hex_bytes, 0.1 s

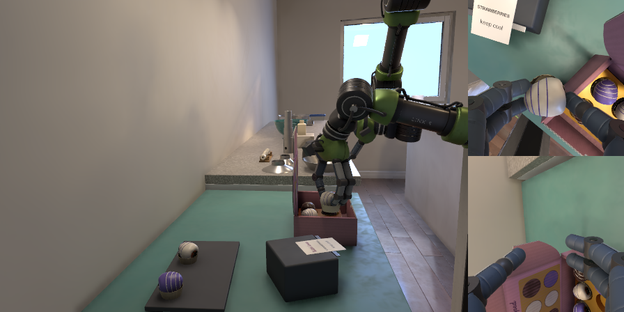R 315 198 1122, -77 57 28, 58 81 -7, 44, tips 0 -31 146, 12 29 147, -12 30 147. L 219 255 792, -5 99 -13, -40 10 91, 35, tips 0 27 145, 12 -25 146, -12 -26 147. Base. Camera 394, -1 18 98, 100 4 0

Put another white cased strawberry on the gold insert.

7FE7FE805800800800A6D8008008008008008008008008007468E47EA8057F07F3D748007EE7FA8008008008008127F4800800800
